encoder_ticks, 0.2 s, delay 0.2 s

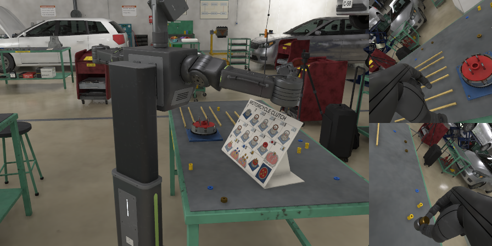R joints 36 80 -35 114 64 -62 32, 498 -374 1109, 1 -1 -100, 100 4 1, 3, tips 13 29 104, 14 51 105, 5 38 53, -9 35 47, -18 35 43. L joints 105 85 -105 125 80 -54 18, 454 297 1138, 0 0 -100, -90 43 0, 34, tips 13 -8 105, 13 -71 105, 5 -37 62, -8 -34 56, -18 -33 50. Torso joints 851. Base. Camera -911 -948 1504, 72 62 -31, 65 -76 0
2460,2953,1645,3348,2771,1343,2408,3,13,29,104,14,51,105,5,38,53,-9,35,47,-18,35,43,3241,3012,857,3465,2963,1438,2253,34,13,-8,105,13,-71,105,5,-37,62,-8,-34,56,-18,-33,50,851,0,0,2048

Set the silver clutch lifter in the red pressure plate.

2547,2906,1625,3433,2881,1289,2266,0,15,41,100,15,41,102,5,38,52,-9,35,48,-18,35,43,3242,3012,857,3465,2964,1438,2252,34,13,-8,105,13,-71,105,5,-37,62,-8,-34,55,-18,-33,50,850,0,0,2048
